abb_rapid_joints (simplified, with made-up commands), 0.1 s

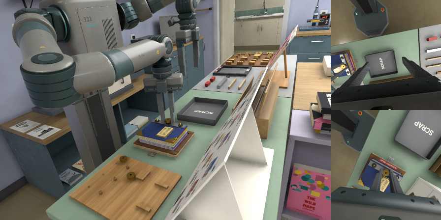R joints 74 30 -87 119 75 -92 154, 491 -93 72, 0 0 -100, 92 40 0, 24. L joints 115 37 -118 130 -82 68 -94, 459 167 191, 0 1 -100, 0 100 1, 121. Torso joints 778. Camera 891 -651 431, -53 73 -42, 83 54 -11
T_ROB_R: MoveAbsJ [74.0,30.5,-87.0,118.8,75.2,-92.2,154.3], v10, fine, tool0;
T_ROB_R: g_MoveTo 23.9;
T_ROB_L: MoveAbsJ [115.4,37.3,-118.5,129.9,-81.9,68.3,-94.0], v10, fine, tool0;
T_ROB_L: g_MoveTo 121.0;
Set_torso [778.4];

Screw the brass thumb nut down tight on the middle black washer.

T_ROB_R: MoveAbsJ [73.9,30.4,-86.9,118.8,75.3,-92.3,155.1], v10, fine, tool0;
T_ROB_R: g_MoveTo 0.0;
